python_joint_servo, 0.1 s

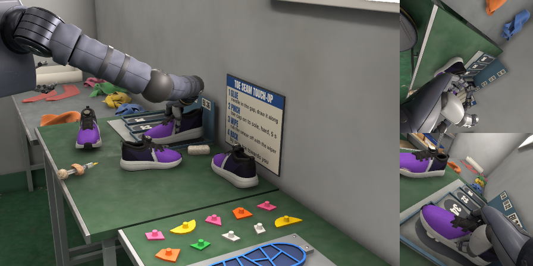R joints 52 39 -63 63 104 -52 -65, 618 -217 939, 6 11 -99, 40 91 12, 37, tips 15 17 124, 21 71 125, 4 68 125, -13 68 121, -27 72 109. L joints -26 50 13 116 -65 44 -66, 449 272 1103, 61 -72 33, -14 31 94, 73, tips 15 -3 124, 21 -91 125, 4 -91 125, -12 -91 121, -27 -89 109. Torso joints 845. Base. Camera -666 -1238 1504, 77 54 -34, 57 -82 0
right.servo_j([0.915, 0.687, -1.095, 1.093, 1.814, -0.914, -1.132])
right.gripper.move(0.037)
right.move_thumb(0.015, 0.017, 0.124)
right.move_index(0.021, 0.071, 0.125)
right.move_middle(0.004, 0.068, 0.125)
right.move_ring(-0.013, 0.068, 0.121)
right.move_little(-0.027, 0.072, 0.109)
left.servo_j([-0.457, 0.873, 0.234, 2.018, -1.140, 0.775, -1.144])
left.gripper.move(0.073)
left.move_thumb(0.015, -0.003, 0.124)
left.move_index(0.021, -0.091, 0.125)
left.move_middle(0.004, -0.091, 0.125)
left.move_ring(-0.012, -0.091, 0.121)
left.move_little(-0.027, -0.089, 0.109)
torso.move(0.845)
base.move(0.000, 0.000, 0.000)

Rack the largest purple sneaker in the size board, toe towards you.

right.servo_j([0.904, 0.676, -1.090, 1.073, 1.816, -0.909, -1.150])
right.gripper.move(0.022)
right.move_thumb(0.015, 0.047, 0.116)
right.move_index(0.021, 0.056, 0.121)
right.move_middle(0.004, 0.059, 0.122)
right.move_ring(-0.012, 0.063, 0.120)
right.move_little(-0.027, 0.071, 0.109)
left.servo_j([-0.458, 0.872, 0.235, 2.018, -1.140, 0.776, -1.145])
left.move_index(0.021, -0.090, 0.125)
left.move_little(-0.028, -0.092, 0.108)
